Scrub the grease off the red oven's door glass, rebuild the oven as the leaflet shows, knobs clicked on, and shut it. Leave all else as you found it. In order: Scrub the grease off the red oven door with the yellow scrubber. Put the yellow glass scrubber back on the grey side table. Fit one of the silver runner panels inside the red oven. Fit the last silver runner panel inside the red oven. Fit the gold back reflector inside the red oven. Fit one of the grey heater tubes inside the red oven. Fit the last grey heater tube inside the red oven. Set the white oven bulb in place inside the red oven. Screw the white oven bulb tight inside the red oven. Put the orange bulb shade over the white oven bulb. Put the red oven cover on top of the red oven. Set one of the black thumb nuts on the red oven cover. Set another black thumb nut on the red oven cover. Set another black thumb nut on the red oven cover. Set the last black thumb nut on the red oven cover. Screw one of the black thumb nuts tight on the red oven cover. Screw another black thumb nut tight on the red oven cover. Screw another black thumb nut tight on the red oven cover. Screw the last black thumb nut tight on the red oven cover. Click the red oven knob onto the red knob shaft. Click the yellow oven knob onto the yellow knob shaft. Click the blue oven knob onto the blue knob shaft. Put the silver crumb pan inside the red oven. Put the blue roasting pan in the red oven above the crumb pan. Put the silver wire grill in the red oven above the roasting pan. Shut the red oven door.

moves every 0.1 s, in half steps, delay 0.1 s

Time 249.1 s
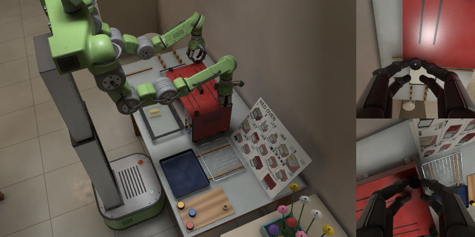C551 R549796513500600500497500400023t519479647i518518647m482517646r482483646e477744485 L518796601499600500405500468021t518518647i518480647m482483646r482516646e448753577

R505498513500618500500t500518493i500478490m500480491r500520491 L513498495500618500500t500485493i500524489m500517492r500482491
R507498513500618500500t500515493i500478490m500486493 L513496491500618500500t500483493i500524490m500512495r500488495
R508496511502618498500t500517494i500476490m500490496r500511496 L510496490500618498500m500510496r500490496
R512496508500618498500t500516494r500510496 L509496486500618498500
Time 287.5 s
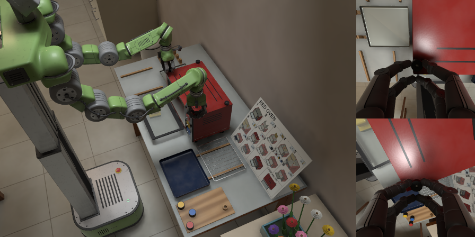C551 R513796495500600501599500489016t518486645i518518647m482507643r482493643e442755469 L477796581500600500525500403018t520519647i518485646m482494644r482507643e403746557

R484498491500570500500i498493498m500503502r500497502 L489500504500570502500i501508497
R488498492500526500500i498493498m500503501r500497501 L488498500500526502500t498492497i501507497m500502499r500498499
Rt501506497i498490496m500499499r500501499 Li501507497m500501500r500499500
Rt501507497i498489496m500497498r500503498 L487500498500500500500t498494497i501507497r500500501
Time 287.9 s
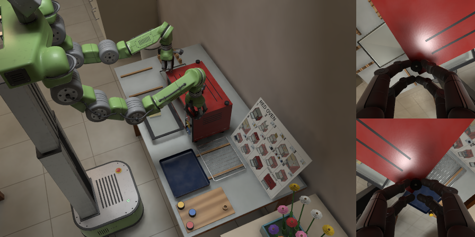C551 R512796495500600501586500449019t518483646i518519647m482510644r482490644e441757469 L477796582500600500483500401017t520517647i518484646m482494643r482507643e403744558

Rt500509497i498486495m500495498r500505498 Li502507497m500500501
Rt500512496i499480492m500491496r500509496 Lt498494498i502508498
R494496499500500500500t500514495i499478491m500490496r500510496 L494496499500500500500t498493498i502510497m500502499r500498499
Ri499478491m500491496r500509496 Li502510497
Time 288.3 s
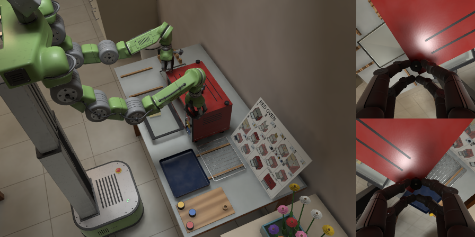C551 R512796495500600501586500449019t519484646i518519647m482506643r482494642e441757469 L477796582500600500483500401018t520517646i518483646m482493644r482508644e402744558

Rt500513495i499478491 Li502509497
R493496495t500512495i499478491 Lt498493497i503509497
Rt500510496i499481493m500492497r500507497 Lt499494497i502508497
Rt500504499i500492498m500497499r500503499 L490498500t499498499i501503499m500501500r500499500
R491496494t500499500i500501500m500501500r500499500 L486498501t500501500i500499500m500499500r500501500
R491496494498500500500i500501500 Lt500501500i500499500
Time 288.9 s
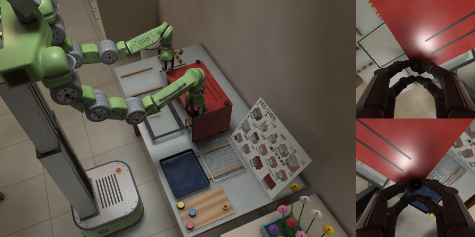C551 R512796495500600501586500449019t519484646i518519647m482506643r482494643e441757469 L477796582500600500483500401018t520517646i518483646m482493644r482507644e403744558

Rt500499500i500501500m500502500r500498500 Lt500501500i500498500m500498500r500502500
Rt500498500i500501500m500502500r500498500 Lt500501500i500498500m500497500r500503500
Rt500495500i500503499m500505500r500495500 Lt500504500i500496500m500494501r500506501
Rt500491500i500508499m500514502r500485502 Lt499506500i500493500m500488502r500512502
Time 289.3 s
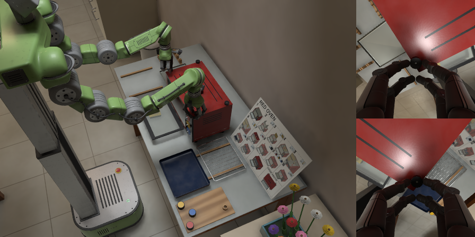C551 R510796494500600500586500449024t519483646i518523648m482509643r482492643e441756469 L475796582501600500483500401024t520520647i518480646m482491644r482509644e402744558

Rm500515503r500484503 Lt499504500i500495500m500488502r500512502
Ri500503500m500512503r500487503 Lt499501500i500498500m500490502r500510502
Rt500498500i500499500m500507502r500493502 Lm500494501
R495498497m500504501
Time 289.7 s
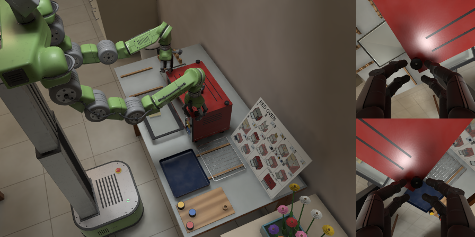C551 R511796494500600500586500449039t519474646i518529647m482523646r482477646e441756469 L476796582500600500483500401034t519525647i518475646m482479646r482521646e402744558

Rr500498500 Lt499500500
Ri500499500 Lm500499500r500501500
R498496500r500499500 L498496500
R499480496500494500500 L498480502498496500500
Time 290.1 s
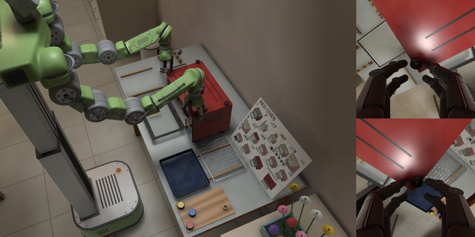C551 R511796494500600500586500449038t519473646i518527647m482526647r482474646e441757469 L476796582500600500483500401034t518525647i518475646m482476646r482524647e402744558

R498462490500486500500 L500462508498492498500
R497462474500462500500 L503458536494470491500
R497472456500434500500 L507464566489442486500
R497480442500416500500 L512468591484422481500
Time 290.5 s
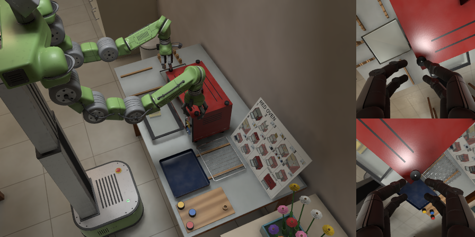C551 R511790490500600500595500467038t519473646i518527647m482526647r482473646e442754468 L477789587504600497499497400034t518525647i518475646m482476646r482524647e403742560

R498484437500406500500 L514470601483414477500
R500486437500402500500 L514472605483410475500
R499484435498400500500 L514472605481408475500
R499484433498402500500 L514472603481408475500
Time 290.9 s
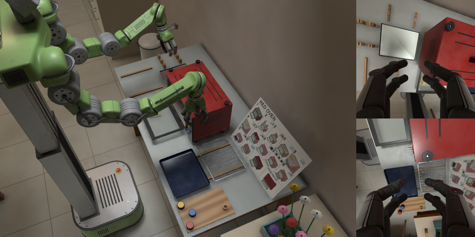C551 R511787477500600501594500535038t519473646i518527647m482526647r482473646e440751462 L481783609524597493557480420034t518525647i518475646m482476646r482524647e403742572

R499486433500400500500 L516472603483406475500
R499486435500402500500 L516472603483406475500
R499486435498402500500 L516472601483408475500
R499486435498402500500 L516472595485414476500
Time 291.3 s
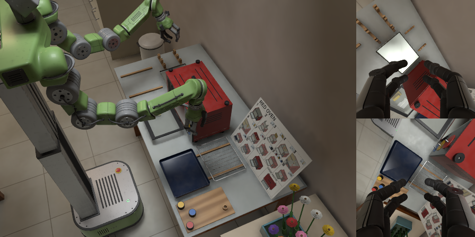C551 R511784463500600500547500588038t519473646i518527647m482526647r482473646e438746456 L486777631542591502588459477033t518525647i518475646m482476646r482524647e402742582

R499486435500402500500 L515476585486422480500
R499486435500400500500 L511482565491438483500
R499486435498402500500 L508486541494458489500
R497486433498402500500 L504492520498478492500
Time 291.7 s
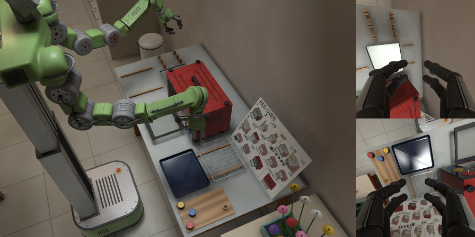C551 R511781450500600501476499597038t519473646i518527647m482526647r482473646e437740450 L489773648549586517582448526033t518525647i518475646m482476646r482524647e403739587

R497486433500402500500
R499484435500400500500
R499484435500400500500 L498496498500500500500
R499486435500402498500e502452477 Le505496503
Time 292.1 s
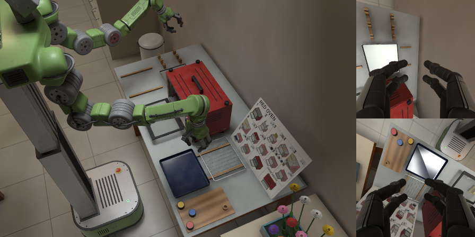C551 R511778436499600500417499556038t519473646i518527647m482526647r482473646e436734445 L490772650550585520579447531033t518525647i518475646m482476646r482524647e403739588

R500486437500402498500e506466476
R498486439498408498500e512484477
R497488444498416500500e512496477
R498488458500434500500e511496482
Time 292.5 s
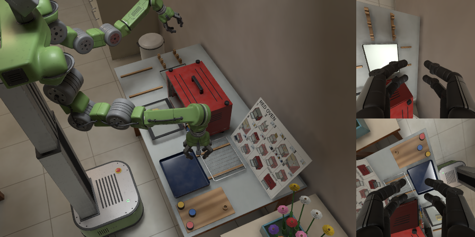C551 R511776422500600500400500491038t519473646i518527647m482526647r482473646e437727439 L490772650549585519579447532033t518525647i518475646m482476646r482524647e403740588

R499494472500456500500
R497496486500476498500
hold
hold
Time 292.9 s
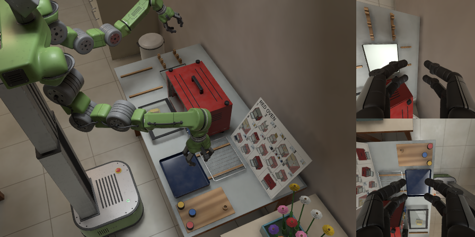C551 R511775417500600500407500463038t519473646i518527647m482526647r482473646e438726437 L490772650549585519579447531033t518525647i518475646m482476646r482524647e403740588

hold
R498498498
L500500498
hold
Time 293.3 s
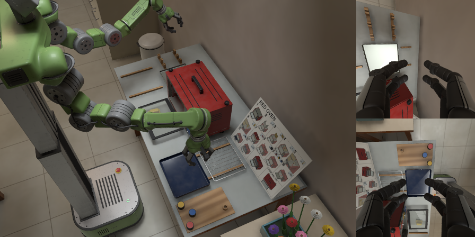C551 R511774417500600500407500463038t519473646i518527647m482526647r482473646e437726437 L490772650549585519579447531033t518525647i518475646m482476646r482524647e403740588

hold
hold
B499498500
B493490500
L498498498 B483479500
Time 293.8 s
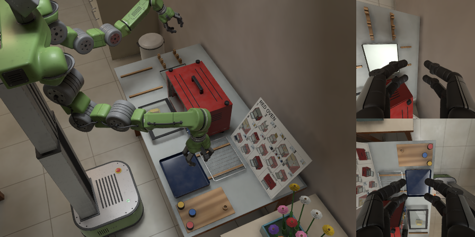C551 R511775417500600500407500463038t519473646i518527647m482526647r482473646e437726436 L490773650549585519579447531033t518525647i518475646m482476646r482524647e403740588

B474467500
B468459500
B465455499
B465456499
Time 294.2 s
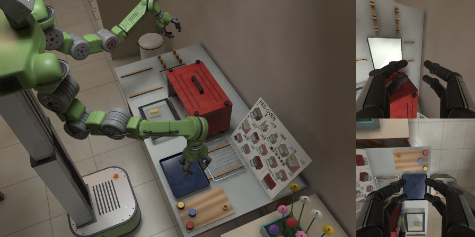C551 R507774403500600499407500463038t519473646i518527647m482526647r482473646e433726421 L486773636549585519579447532033t518525647i518475646m482476646r482524647e399740572

B469461500
B476469500
B486481500
hold
